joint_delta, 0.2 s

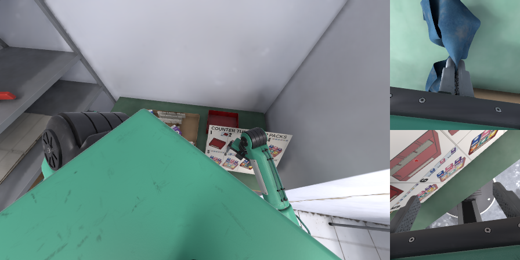R joints 24 5 -52 106 24 -115 60, 423 24 1011, 0 0 -100, 0 -100 0, 110. L joints -43 23 58 94 46 -84 74, 64 714 917, 0 3 -100, 84 54 1, 3. Torso joints 881. Base. Camera 104 47 1657, 40 33 -85, 64 -77 0

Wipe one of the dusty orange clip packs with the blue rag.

R500500500499500500500500 L501492512592494429589497 B500500500
